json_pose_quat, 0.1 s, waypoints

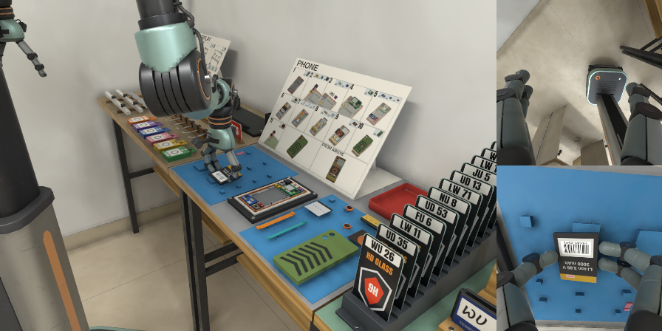R 323 -305 794, 0 0 -100, 68 73 0, 51, tips 0 -37 135, 12 32 132, -12 32 131. L 469 333 1027, 0 0 -100, 0 -100 0, 126, tips 0 75 145, 12 -74 147, -12 -74 147. Base. Camera -541 -486 1283, 88 11 -46, 12 -99 0
{"right": {"position": [0.323, -0.305, 0.794], "rotation": [0.002, 0.365, 0.931, 0.000], "gripper": 0.051, "thumb": [0.000, -0.037, 0.135], "index": [0.012, 0.032, 0.132], "middle": [-0.012, 0.032, 0.131]}, "left": {"position": [0.469, 0.333, 1.027], "rotation": [0.001, 1.000, 0.000, -0.001], "gripper": 0.126, "thumb": [0.000, 0.075, 0.145], "index": [0.012, -0.074, 0.147], "middle": [-0.012, -0.074, 0.147]}, "base": [0.000, 0.000, 0.000]}

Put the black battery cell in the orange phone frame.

{"right": {"rotation": [-0.003, 0.369, 0.929, -0.001], "gripper": 0.049, "thumb": [0.000, -0.037, 0.134], "index": [0.012, 0.029, 0.131], "middle": [-0.012, 0.029, 0.131]}}
